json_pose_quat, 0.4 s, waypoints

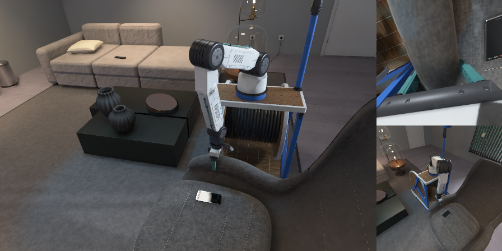R 521 -182 534, 0 -1 -100, 100 -10 0, 90. Camera 1518 -34 1491, -79 -24 -57, -25 97 -5
{"arm": {"position": [0.521, -0.182, 0.534], "rotation": [0.002, 0.741, 0.672, -0.001], "gripper": 0.090}}

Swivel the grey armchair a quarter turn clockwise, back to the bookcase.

{"arm": {"position": [0.512, -0.150, 0.534], "rotation": [-0.002, 0.771, 0.637, 0.000], "gripper": 0.080}}
